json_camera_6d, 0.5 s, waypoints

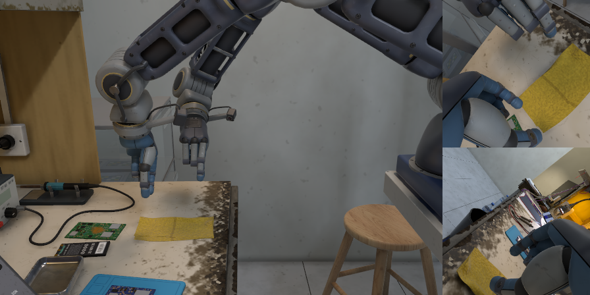R -41 53 816, 3 100 0, 2 0 -100, 21, tips 13 16 104, 13 62 105, 5 37 62, -8 34 55. L -132 76 750, 3 100 0, 2 0 -100, 20, tips 12 -17 104, 13 -62 105, 6 -37 63, -9 -33 55. Camera 1141, -3 -95 -30
{"right": {"position": [-0.041, 0.053, 0.816], "rotation": [0.999, -0.035, 0.024, 0.024, -0.002, -1.000], "gripper": 0.021, "thumb": [0.013, 0.016, 0.104], "index": [0.013, 0.062, 0.105], "middle": [0.005, 0.037, 0.062], "ring": [-0.008, 0.034, 0.055]}, "left": {"position": [-0.132, 0.076, 0.750], "rotation": [0.999, -0.031, 0.018, 0.018, 0.000, -1.000], "gripper": 0.020, "thumb": [0.012, -0.017, 0.104], "index": [0.013, -0.062, 0.105], "middle": [0.006, -0.037, 0.063], "ring": [-0.009, -0.033, 0.055]}}

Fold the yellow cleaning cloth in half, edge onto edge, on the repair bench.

{"right": {"position": [-0.041, 0.043, 0.817], "rotation": [0.999, -0.036, 0.023, 0.026, 0.096, -0.995], "gripper": 0.020, "thumb": [0.013, 0.016, 0.104], "index": [0.013, 0.062, 0.105], "middle": [0.005, 0.037, 0.062], "ring": [-0.008, 0.034, 0.055]}, "left": {"position": [-0.132, 0.076, 0.720], "rotation": [0.999, -0.032, 0.017, 0.020, 0.098, -0.995], "gripper": 0.020, "thumb": [0.012, -0.017, 0.104], "index": [0.013, -0.062, 0.105], "middle": [0.005, -0.037, 0.063], "ring": [-0.009, -0.033, 0.055]}}
